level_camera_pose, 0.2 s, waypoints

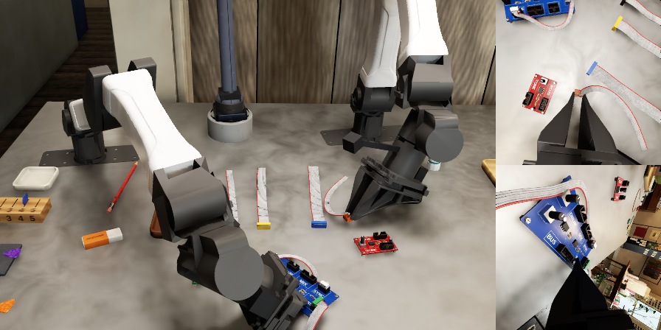R 74 534 529, 79 62 7, 56 -75 34, 0. L 178 522 715, -41 89 -22, -37 6 93, 14. Camera 550, 0 52 86, 100 0 0
R518633382579562507556425534000 L544630429459589478463506593014

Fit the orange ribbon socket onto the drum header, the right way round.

R518633382578562507556425534000 L543628426462589475473515595007
